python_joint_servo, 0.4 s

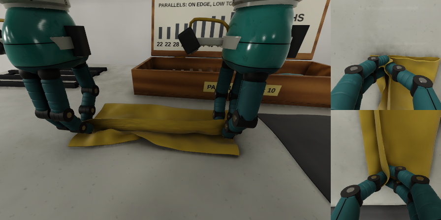R joints 119 48 -102 120 96 -63 92, 375 -59 28, -1 1 -100, 100 0 -1, 0, tips 0 -6 146, 12 5 147, -12 3 148. L joints 125 67 -116 133 -89 57 86, 355 171 28, 1 0 -100, 100 0 1, 0, tips 0 8 146, 12 -3 147, -12 -6 147. Torso joints 441. Base. Head 8 30. Camera 194 13 154, 86 12 -50, 14 -99 0
right.servo_j([2.085, 0.844, -1.782, 2.092, 1.678, -1.103, 1.612])
right.gripper.move(0.000)
right.move_thumb(0.000, -0.006, 0.146)
right.move_index(0.012, 0.005, 0.147)
right.move_middle(-0.012, 0.003, 0.148)
left.servo_j([2.182, 1.174, -2.019, 2.325, -1.556, 1.002, 1.498])
left.gripper.move(0.000)
left.move_thumb(0.000, 0.008, 0.146)
left.move_index(0.012, -0.003, 0.147)
left.move_middle(-0.012, -0.006, 0.147)
torso.move(0.441)
base.move(0.000, 0.000, 0.000)
head.move(0.141, 0.523)

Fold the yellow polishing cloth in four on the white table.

right.servo_j([2.087, 0.846, -1.781, 2.102, 1.676, -1.103, 1.621])
right.gripper.move(0.026)
right.move_thumb(0.000, -0.028, 0.145)
right.move_index(0.012, 0.027, 0.147)
right.move_middle(-0.012, 0.028, 0.146)
left.servo_j([2.186, 1.176, -2.018, 2.335, -1.556, 1.008, 1.506])
left.gripper.move(0.025)
left.move_thumb(0.000, 0.029, 0.146)
left.move_index(0.012, -0.023, 0.147)
left.move_middle(-0.012, -0.027, 0.147)
